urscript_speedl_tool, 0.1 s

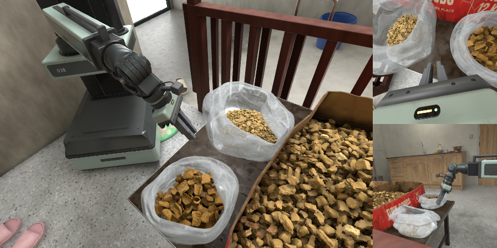R -43 489 426, 46 89 -9, -20 0 -98, 14. Camera 582, -9 72 69, 99 12 0

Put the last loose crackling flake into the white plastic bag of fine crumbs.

speedl(in_tool([0.152, -0.073, 0.006, 0.13, 0.55, -0.19]), a=5)
rq_move(229)
